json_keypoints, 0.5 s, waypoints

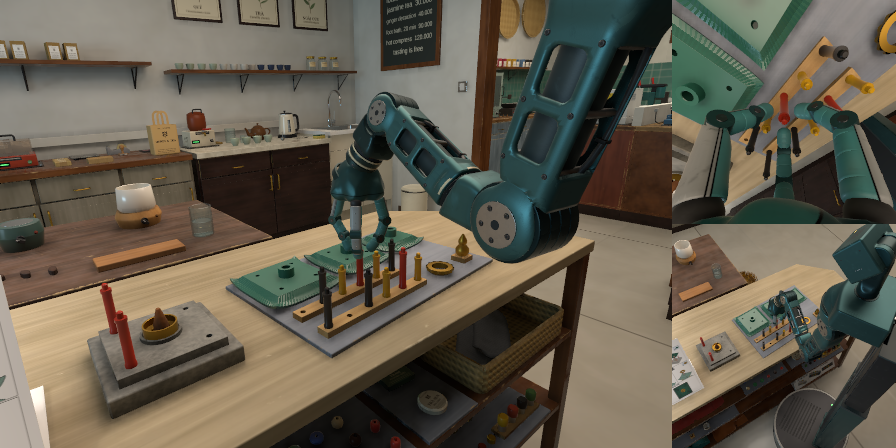R 412 -215 97, 0 0 -100, -97 25 0, 30, tips 0 -23 152, 20 11 152, -20 12 152. Base. Camera 164 429 360, 40 -87 -30, -91 -40 -4
{"arm": {"points": [412.2, -214.8, 217.4, 436.0, -221.1, 97.4, 387.9, -208.5, 97.5], "thumb": [0.0, -23.3, 152.2], "index": [19.9, 11.5, 152.3], "middle": [-20.1, 11.6, 152.4]}, "base": [0.0, 0.0, 0.000]}

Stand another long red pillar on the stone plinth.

{"arm": {"points": [412.1, -214.4, 201.6, 428.9, -218.9, 81.6, 395.1, -210.1, 81.7], "thumb": [0.0, -15.8, 152.2], "index": [12.8, 7.7, 152.4], "middle": [-13.0, 6.8, 152.5]}, "base": [-0.2, 0.0, 0.000]}
